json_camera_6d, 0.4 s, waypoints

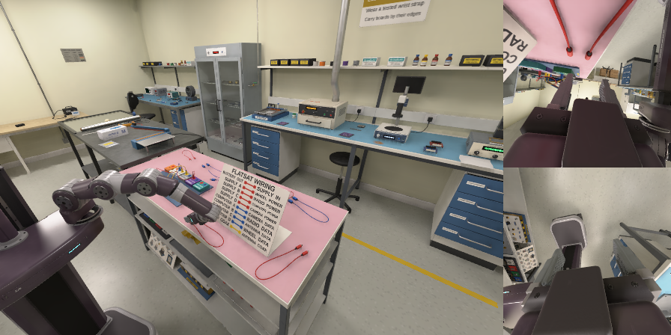R -631 429 421, 3 88 47, -34 45 -82, 94. L -300 244 1051, -59 24 77, -68 36 -64, 51. Base. Camera 773, -3 -88 -47
{"right": {"position": [-0.631, 0.429, 0.421], "rotation": [0.939, 0.137, -0.317, -0.344, 0.454, -0.822], "gripper": 0.094}, "left": {"position": [-0.300, 0.244, 1.051], "rotation": [0.432, 0.900, 0.053, -0.678, 0.363, -0.639], "gripper": 0.051}, "base": [0.000, 0.000, 0.000]}

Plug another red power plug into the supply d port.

{"right": {"position": [-0.631, 0.430, 0.421], "rotation": [0.939, 0.136, -0.317, -0.343, 0.453, -0.823], "gripper": 0.094}, "left": {"position": [-0.302, 0.250, 1.057], "rotation": [0.438, 0.898, 0.047, -0.670, 0.361, -0.649], "gripper": 0.051}, "base": [0.000, 0.000, 0.000]}
